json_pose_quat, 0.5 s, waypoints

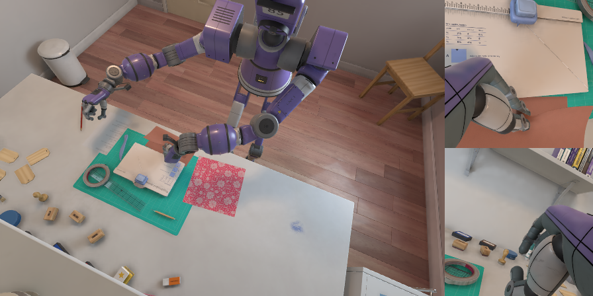R 480 -607 140, 69 9 -72, 72 -19 67, 11, tips 17 28 107, 18 65 108, 6 43 75, -10 40 66. L 450 -307 51, -55 -64 -53, -71 2 71, 0, tips 14 -37 126, 21 -48 125, 4 -48 126, -13 -47 122. Camera 837 41 944, -47 -11 -88, -33 94 7
{"right": {"position": [0.480, -0.607, 0.140], "rotation": [0.206, 0.705, 0.600, 0.316], "gripper": 0.011, "thumb": [0.017, 0.028, 0.107], "index": [0.018, 0.065, 0.108], "middle": [0.006, 0.043, 0.075], "ring": [-0.010, 0.040, 0.066]}, "left": {"position": [0.450, -0.307, 0.051], "rotation": [0.481, 0.700, -0.526, -0.031], "gripper": 0.000, "thumb": [0.014, -0.037, 0.126], "index": [0.021, -0.048, 0.125], "middle": [0.004, -0.048, 0.126], "ring": [-0.013, -0.047, 0.122]}}

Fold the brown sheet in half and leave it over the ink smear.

{"right": {"position": [0.480, -0.607, 0.141], "thumb": [0.018, 0.028, 0.107], "ring": [-0.010, 0.041, 0.067]}, "left": {"position": [0.451, -0.303, 0.051], "rotation": [0.483, 0.709, -0.514, -0.021], "thumb": [0.016, -0.052, 0.122], "index": [0.020, -0.042, 0.123], "middle": [0.005, -0.045, 0.124]}}
